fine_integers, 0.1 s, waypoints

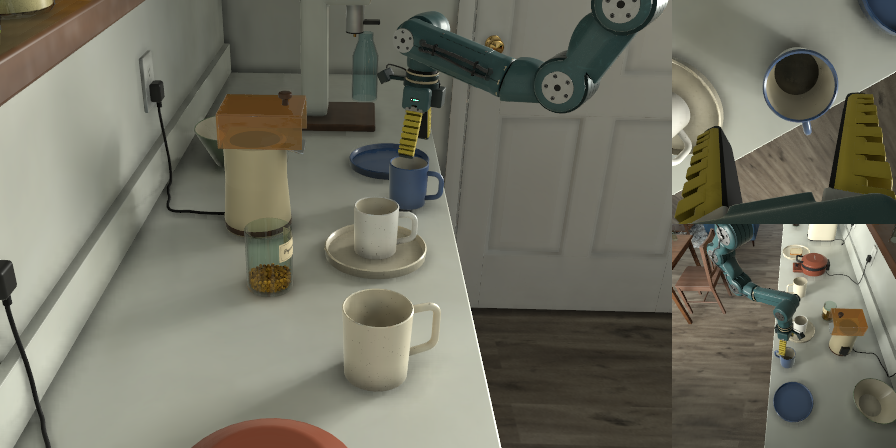R 191 199 136, 0 5 -100, 95 -33 -1, 92. Camera -1239 323 691, 89 2 -46, 3 -100 1
19100,19919,13578,-25249,-18008,-504,9200

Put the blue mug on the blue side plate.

20501,19502,13662,-25668,-17994,-173,9149
